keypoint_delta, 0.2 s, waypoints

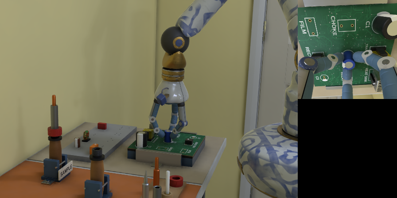R 64 399 1240, -3 100 2, -65 -3 76, 19, tips 0 -16 145, 17 10 146, -15 9 146. Base. Camera 455, 1 24 97, 100 -2 0

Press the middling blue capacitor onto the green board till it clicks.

R496482503504499495498499502t500499499i501501499m499501499 B500500500
